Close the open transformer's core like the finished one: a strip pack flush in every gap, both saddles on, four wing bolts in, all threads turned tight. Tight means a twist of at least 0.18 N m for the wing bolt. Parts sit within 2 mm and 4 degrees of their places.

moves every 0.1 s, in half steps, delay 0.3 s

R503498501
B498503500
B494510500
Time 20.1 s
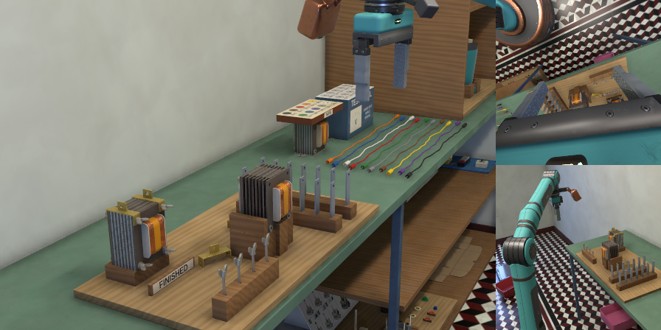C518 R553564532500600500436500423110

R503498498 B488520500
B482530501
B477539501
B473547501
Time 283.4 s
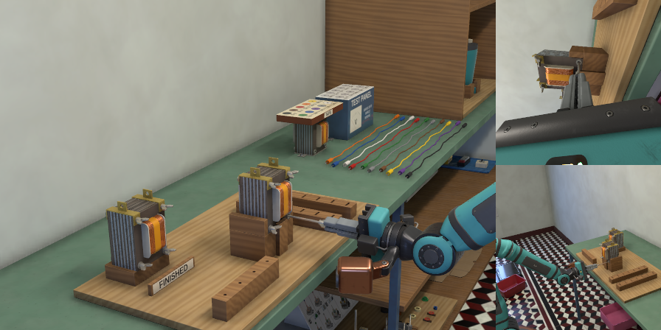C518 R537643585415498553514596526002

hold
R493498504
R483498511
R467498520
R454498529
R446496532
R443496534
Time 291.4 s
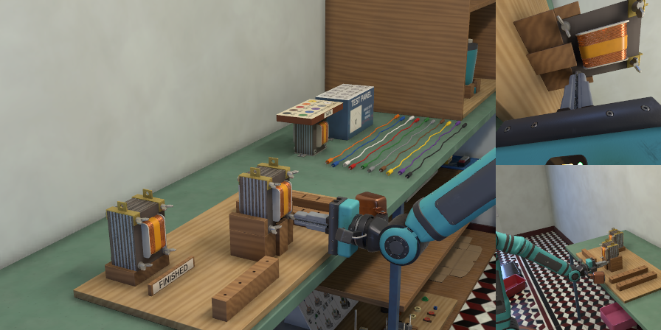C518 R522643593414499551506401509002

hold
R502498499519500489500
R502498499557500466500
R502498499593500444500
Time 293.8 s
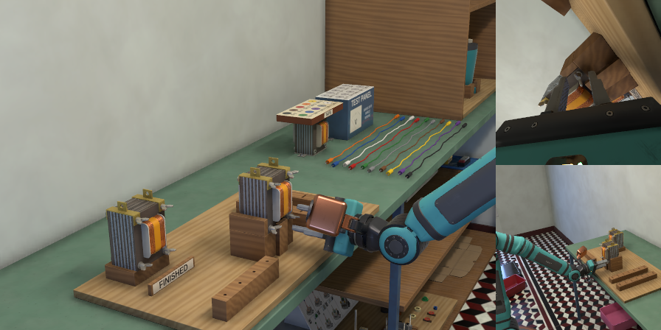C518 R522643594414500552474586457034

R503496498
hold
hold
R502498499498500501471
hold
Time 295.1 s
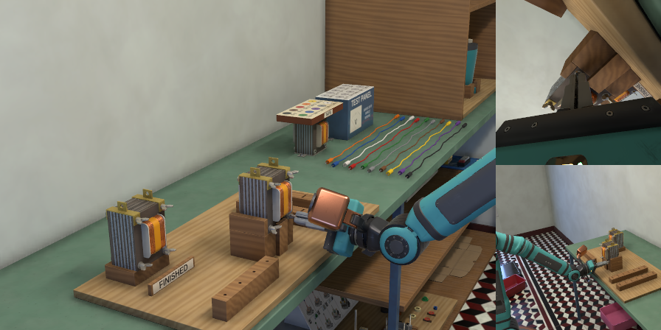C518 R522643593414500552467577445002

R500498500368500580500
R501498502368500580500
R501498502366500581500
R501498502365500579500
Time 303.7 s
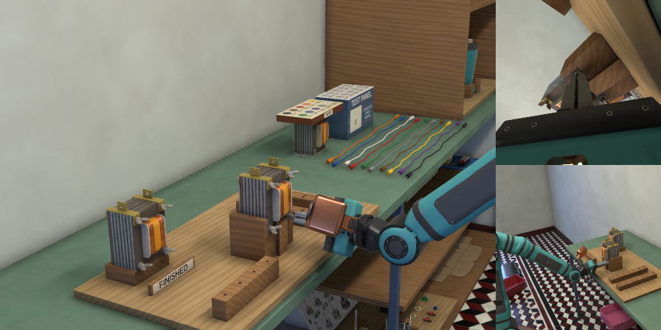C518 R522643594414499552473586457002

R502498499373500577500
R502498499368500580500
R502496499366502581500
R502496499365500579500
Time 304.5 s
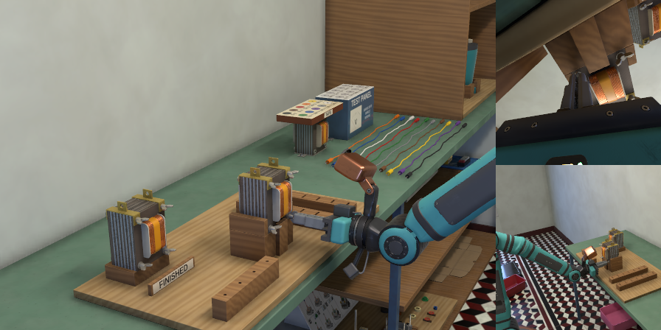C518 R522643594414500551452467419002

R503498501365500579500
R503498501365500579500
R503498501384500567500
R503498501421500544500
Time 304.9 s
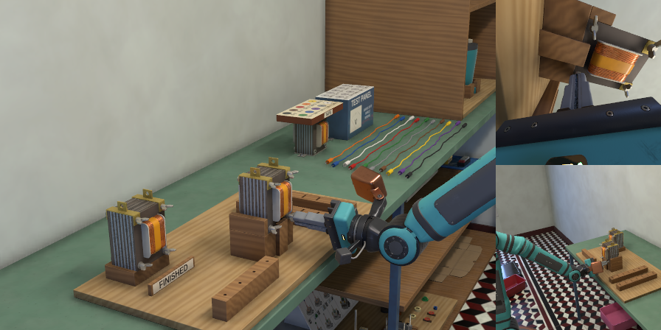C518 R522643593414499551481408466002

R504500502458500524532
hold
hold
hold
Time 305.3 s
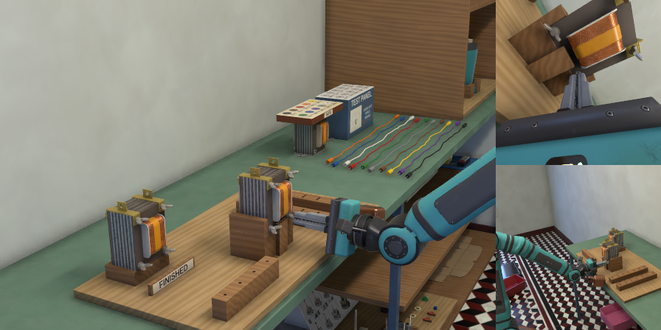C518 R522643593414499551514403522002

R502496499518500488500
R503496498557500466500
R503496498593500444500
R503498498619500429500
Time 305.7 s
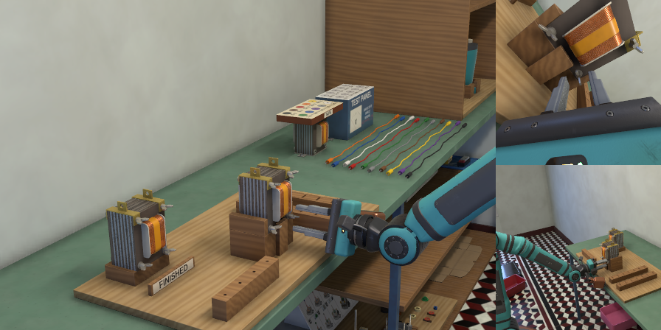C518 R522643594414500551516405526034

R503498498629500422500
R502498499633500422500
R502498499633500422500
R502498499635500421500
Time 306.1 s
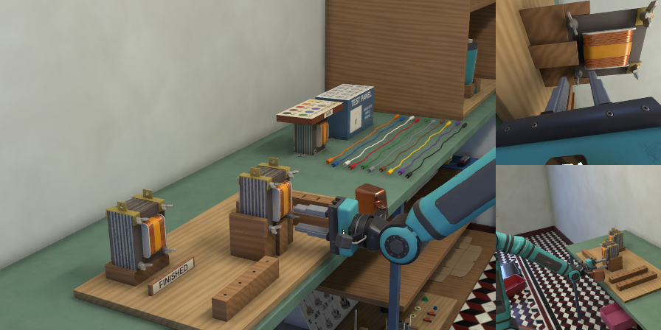C518 R522643594414500551488403481034

R502498499635500421500
R500498500635500421500
R498498501635500421500
R498498501635500421500
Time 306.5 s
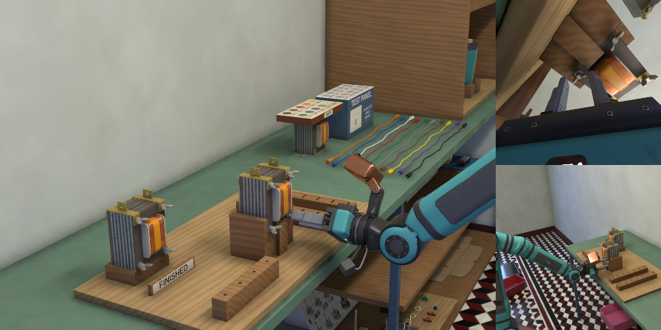C518 R522643594414500551455451425034

R500496500635500421500
R502496499634500419500
R502496499615500431466
R502498499577500453500
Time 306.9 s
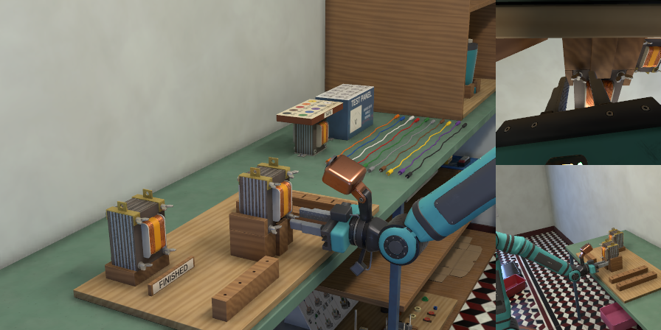C518 R522644594414500551451532419034

R502498499541500475500
hold
R502498499487500509500
R502498499445500533500
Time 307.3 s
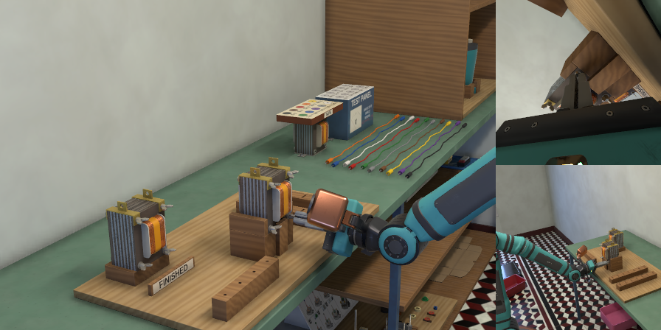C518 R522643594414500551472584453002

R502498499407500556500
R502498499381500571500
R502498499371500578500
R502498499368500580500
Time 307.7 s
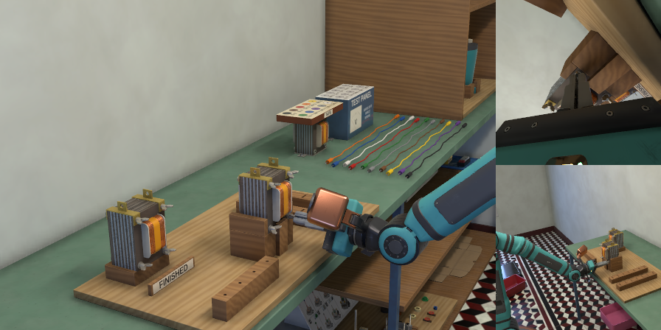C518 R522643594414500551467577445002

R502498499366500581500
R502498499366500581500
R503498501365500579500
R503498501365500579500
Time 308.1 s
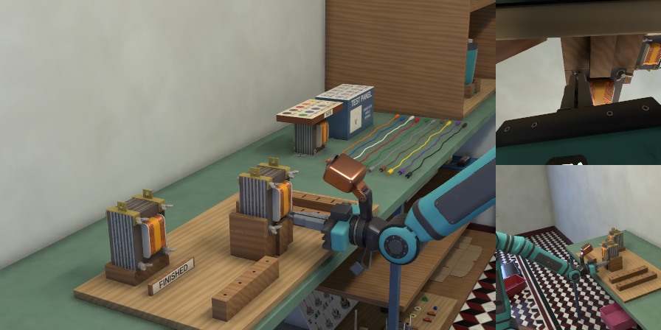C518 R522643594414500551449498414002

R503498501365500579500
R503498501365500579500
R503498501365500579500
R503498501364500578500
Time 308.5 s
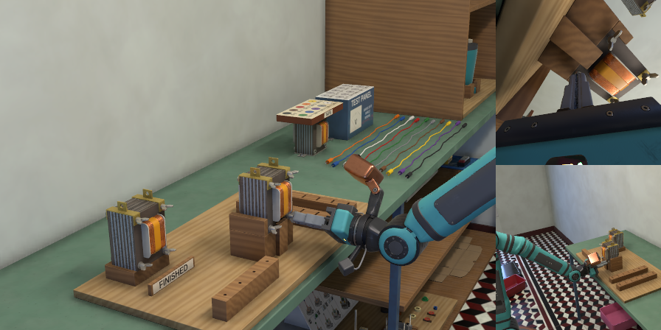C518 R522643594414499551463432437002

R503498501384500567500
R503498501421500544500
R503500501458500524532
hold
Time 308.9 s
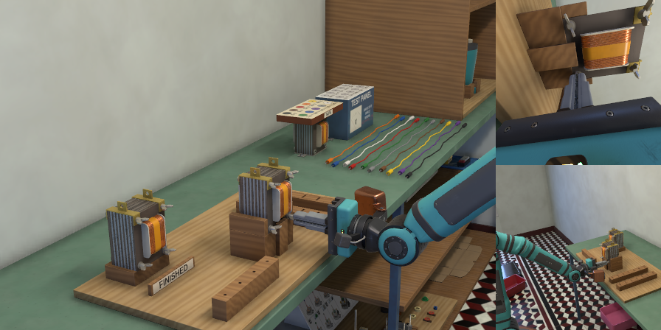C518 R521643594414499551502400501002

hold
hold
R502496499519500489500
R503496498557500466500
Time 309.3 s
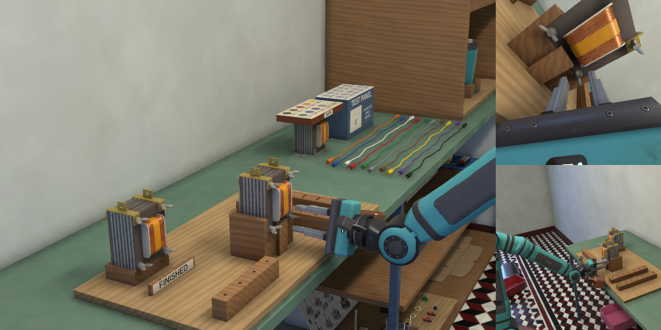C518 R522644594414500551516405526034

R505496497593500444500
R505498497619500429500
R503498498629500422500
R502498499633500422500
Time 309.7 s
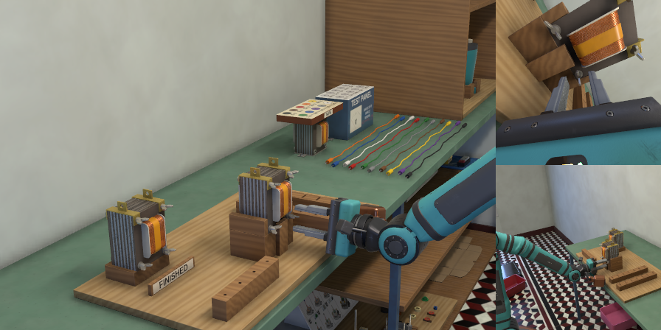C518 R522643594414500551508401512034

R502498499635500421500
R502498499635500421500
R501498502635500421500
R500498500635500421500
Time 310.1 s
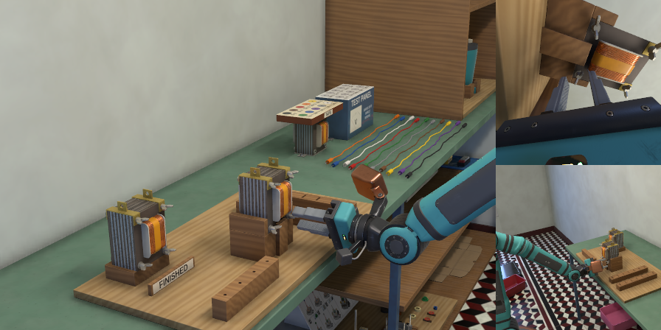C518 R522643593414500551469420449034

R498496501635500421500
R500496500634500419500
R500496500632500420500
R502498499632500420500
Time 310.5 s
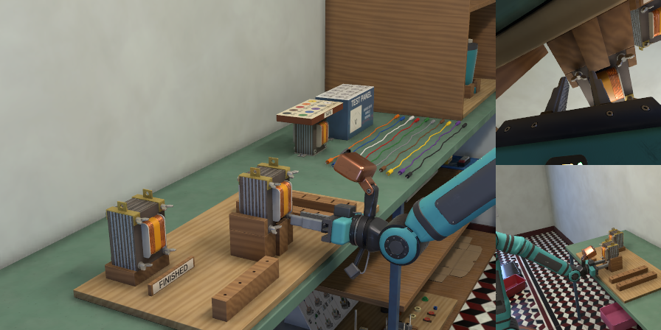C518 R522644594414500551449491415034

R502498499615500431500
R502498499579500453500
hold
hold
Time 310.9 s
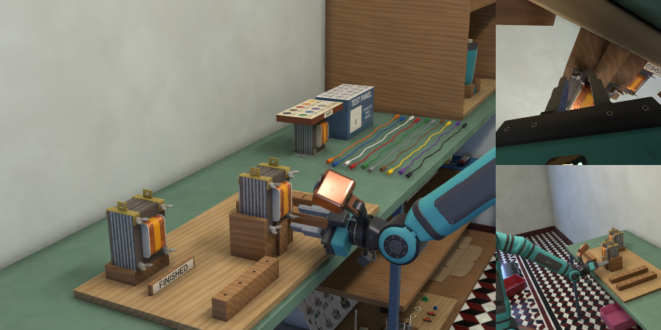C518 R522643594414500552462567437034

hold
hold
hold
R503498501500500500495
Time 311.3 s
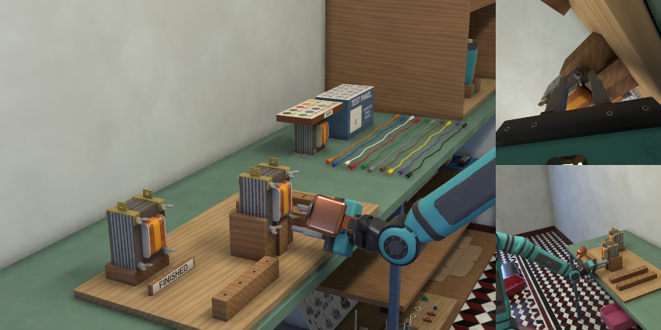C518 R522643594414500552474586457034

hold
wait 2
R502496499500500500471
hold
hold
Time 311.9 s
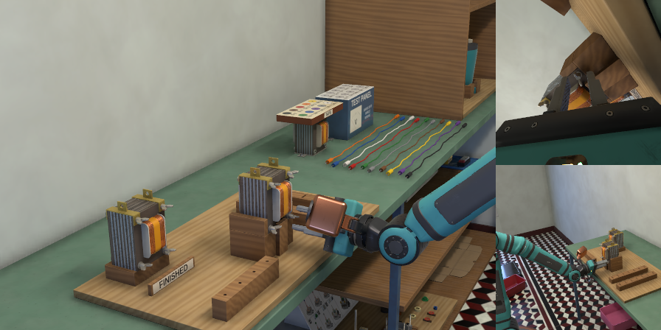C518 R522643594414500551474586457029

hold
R502498499481500511500
R502498499445500533500
R502498499407500556500
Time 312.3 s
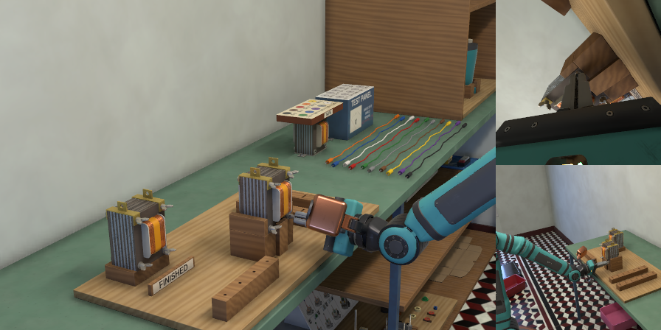C518 R522643594414500552474586457002

R502498499382500573500
R502496499371500578500
R502496499368500580500
R503496501368500580500
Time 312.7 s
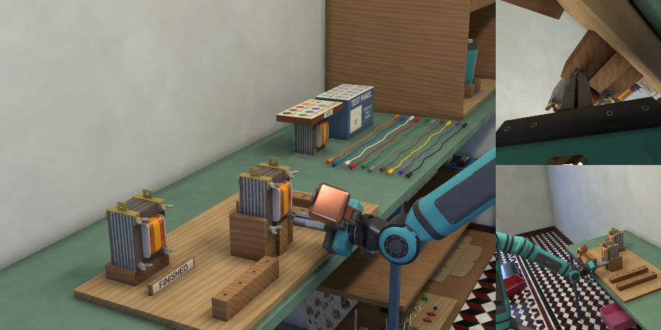C518 R522643594414500551464571439002

R503496501366502581500
R503496501365502579500
R503496501365502579500
R503496501365500579500
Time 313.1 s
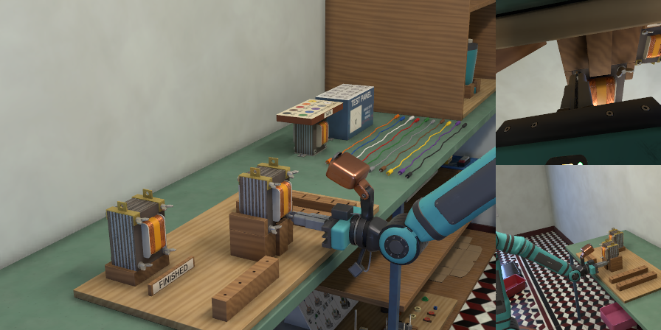C518 R522643594414500551449498414002

R504496502365500579500
R504496502365500579500
R504498502365500579500
R504498502383502570500
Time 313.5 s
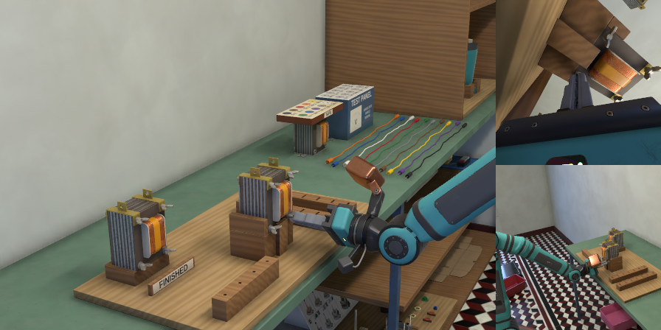C518 R522643593414500551467425443002

R504498502421502547500
R504498502458502524532
hold
hold
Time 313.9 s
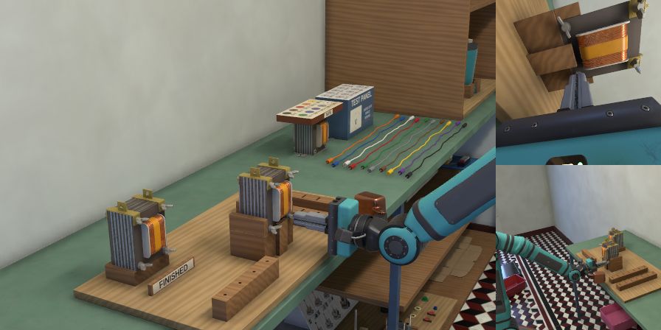C518 R522643593414499551506401508002

R503498501
hold
hold
R502498499519500489500
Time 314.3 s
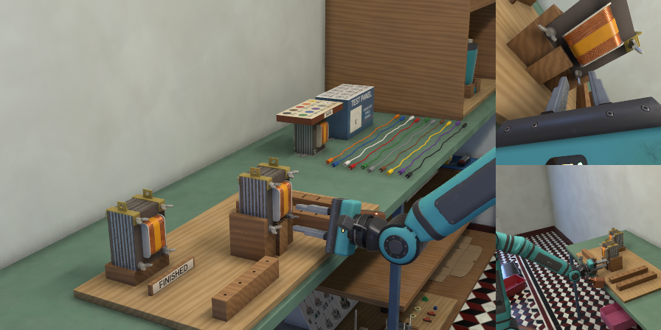C518 R522643594414500552516405526034

R503498498555500467500
R505498497593500444500
R503498498617500430500
R503498498629500422500
R502498499632500420500
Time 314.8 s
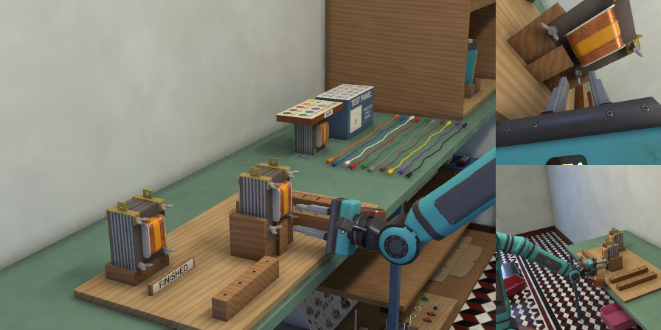C518 R522643594414500552508401512034

R502498499634500419500
R502496499635500421500
R500498500635500421500
R500498500635500421500
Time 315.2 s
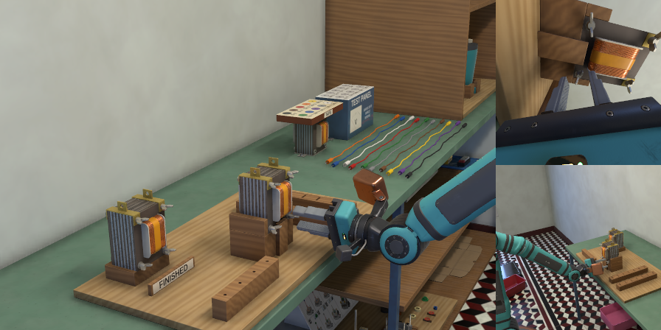C518 R522643594414500551469420449034

R498498501635500421500
R500496500634500419500
R501496502634500419500
R503496501634500419500
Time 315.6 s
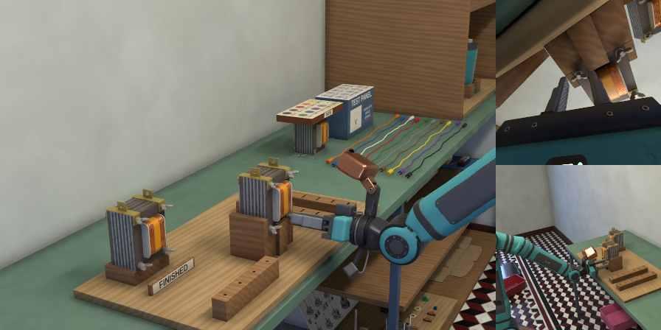C518 R522643594414500552449491415034

R502498499615500431466
R502498499579498453500
hold
hold
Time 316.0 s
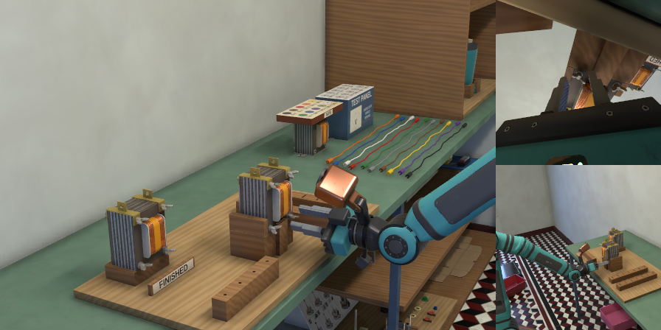C518 R522643594414500552462568437032

R502498499486500507500
R502498499448500530500
R502498499412500552500
R502498499389500568500
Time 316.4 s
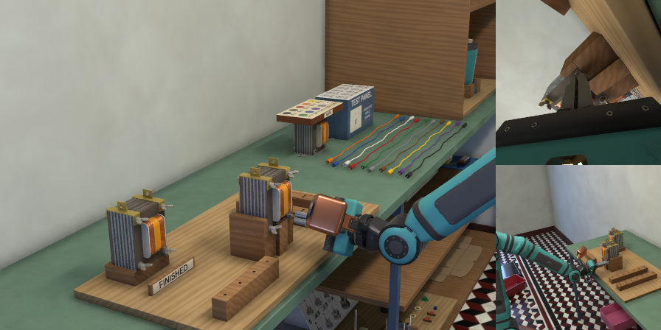C518 R522643594414500551474586457002

R501498502378500573500
R501498502375500575500
R501498502375500575500
R503496501375502575500
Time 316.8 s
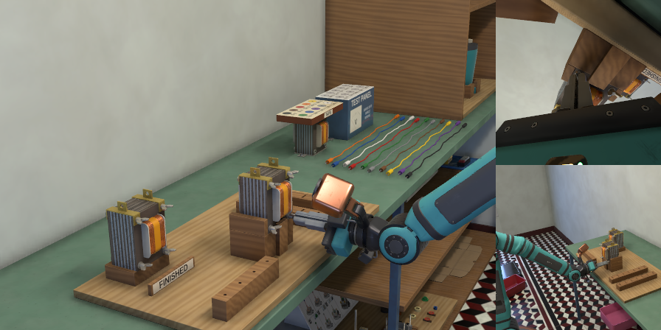C518 R522643594414500551456550426002

R503496501374502574500
R503496501372502575500
R503498501372500575500
R503498501372500575500
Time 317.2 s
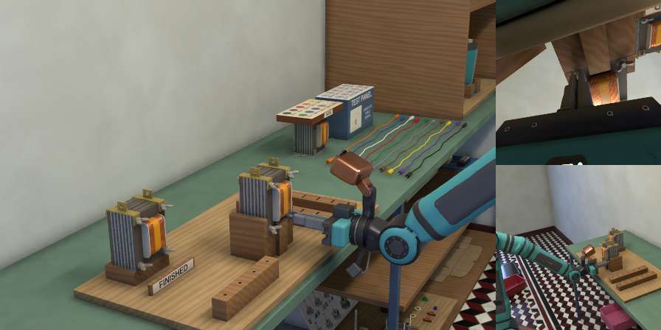C518 R522643594414499550450485415002

R504498502390500565500
R504498502425502543500
R504498502460502523500
hold
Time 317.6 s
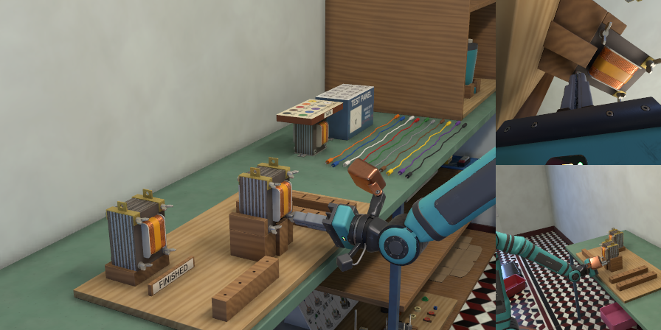C518 R522643593414499551471419449002

hold
hold
hold
R504498502497500502517
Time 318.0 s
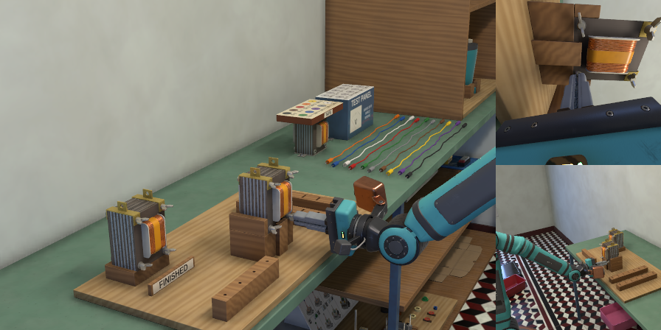C518 R522643593414500551487404477002

hold
hold
hold
R507496496
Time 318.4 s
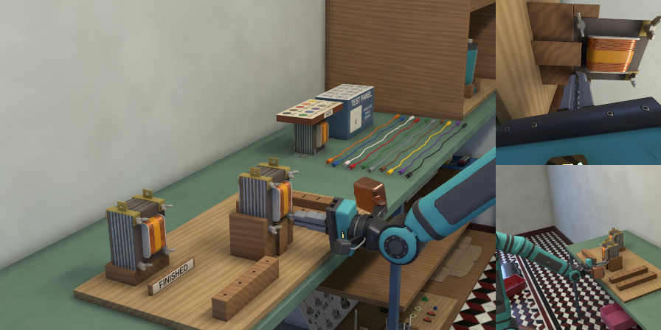C518 R522643594414500551487403478019

R520496487
R541490475500500500540
R565474461500500500540
R579454453500500500540
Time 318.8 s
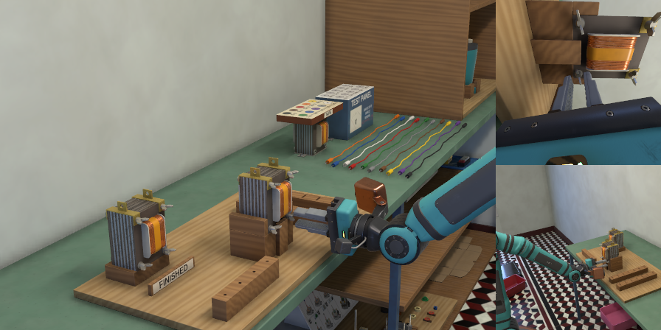C518 R522643594414500551488403479019

R581430452500500500531
R570422457
R554430468
R536448478
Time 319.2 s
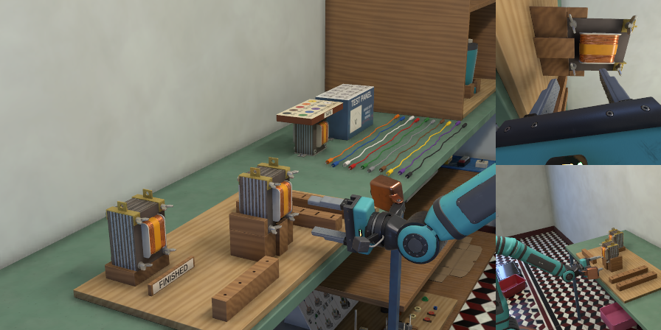C518 R533638587414499551488403479080

R521470488
hold
hold
hold
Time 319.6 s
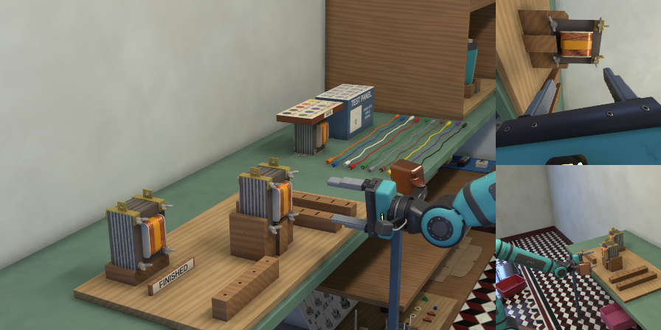C518 R539629583414500551488403479080

hold
hold
hold
hold
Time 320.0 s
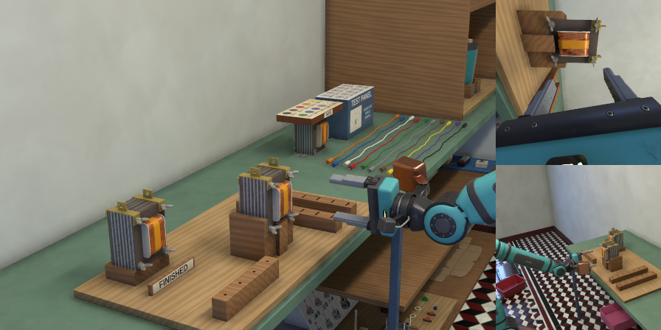C518 R540628583414500551488403479080

hold
hold
hold
hold
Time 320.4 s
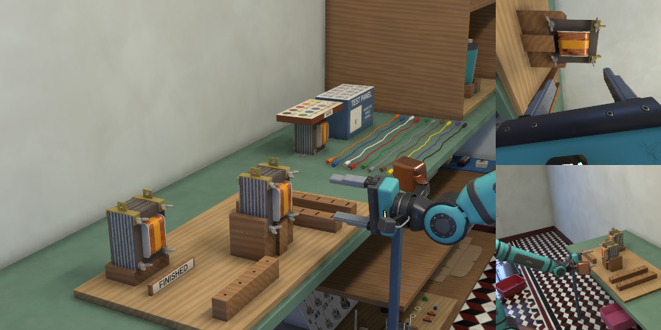C518 R540628583414500551488403479080

hold
hold
hold
hold
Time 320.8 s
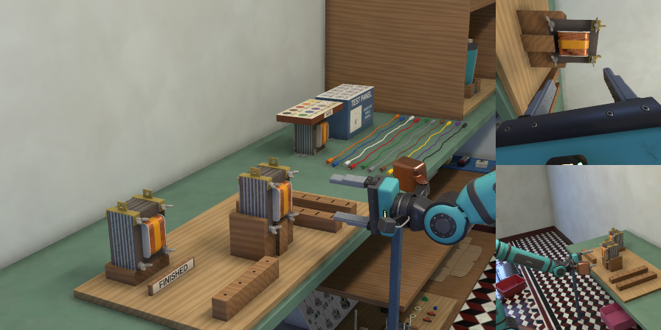C518 R540628583414500551488403479080

done
